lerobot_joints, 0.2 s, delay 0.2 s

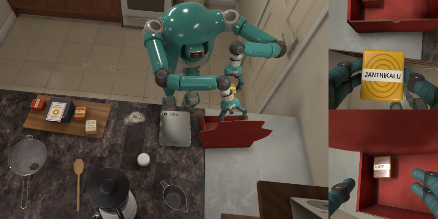R joints 96 27 -52 74 61 -79 165, 634 55 148, 49 28 -83, -11 -92 -38, 83, tips 0 -51 146, 12 49 147, -12 49 147. L joints 88 55 -47 126 77 -103 159, 437 110 149, 40 -6 -91, -26 -96 -5, 51, tips 0 34 145, 12 -34 147, -12 -35 147. Torso joints 466. Base. Camera 1176 -507 1317, -50 17 -85, 25 97 4
{"right_j1.pos": 95.5, "right_j2.pos": 27.0, "right_j3.pos": -52.0, "right_j4.pos": 73.7, "right_j5.pos": 61.1, "right_j6.pos": -79.1, "right_j7.pos": 164.9, "right_grip.pos": 66, "right_thumb_x.pos": 0.0, "right_thumb_y.pos": -51.0, "right_thumb_z.pos": 145.9, "right_index_x.pos": 11.5, "right_index_y.pos": 49.3, "right_index_z.pos": 146.8, "right_middle_x.pos": -11.5, "right_middle_y.pos": 49.4, "right_middle_z.pos": 146.7, "left_j1.pos": 87.9, "left_j2.pos": 55.1, "left_j3.pos": -47.1, "left_j4.pos": 126.1, "left_j5.pos": 76.9, "left_j6.pos": -102.6, "left_j7.pos": 158.7, "left_grip.pos": 41, "left_thumb_x.pos": 0.0, "left_thumb_y.pos": 33.8, "left_thumb_z.pos": 145.3, "left_index_x.pos": 11.5, "left_index_y.pos": -34.4, "left_index_z.pos": 146.7, "left_middle_x.pos": -11.5, "left_middle_y.pos": -34.6, "left_middle_z.pos": 146.6, "t1.pos": 466.3, "forward.pos": 0.0, "left.pos": 0.0, "turn_left.pos": 0.0}

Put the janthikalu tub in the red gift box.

{"right_j1.pos": 92.2, "right_j2.pos": 38.8, "right_j3.pos": -51.5, "right_j4.pos": 96.6, "right_j5.pos": 66.2, "right_j6.pos": -88.6, "right_j7.pos": 165.0, "right_grip.pos": 67, "right_thumb_x.pos": 0.0, "right_thumb_y.pos": -51.5, "right_thumb_z.pos": 145.9, "right_index_x.pos": 11.5, "right_index_y.pos": 50.1, "right_index_z.pos": 146.7, "right_middle_x.pos": -11.5, "right_middle_y.pos": 50.1, "right_middle_z.pos": 146.6, "left_j1.pos": 97.5, "left_j2.pos": 46.4, "left_j3.pos": -62.4, "left_j4.pos": 105.7, "left_j5.pos": 68.1, "left_j6.pos": -104.2, "left_j7.pos": 148.6, "left_grip.pos": 29, "left_thumb_x.pos": 0.0, "left_thumb_y.pos": 22.9, "left_thumb_z.pos": 143.1, "left_index_x.pos": 11.5, "left_index_y.pos": -24.6, "left_index_z.pos": 145.4, "left_middle_x.pos": -11.5, "left_middle_y.pos": -25.7, "left_middle_z.pos": 145.5, "t1.pos": 466.2, "forward.pos": 0.0, "left.pos": -0.1, "turn_left.pos": 0.0}
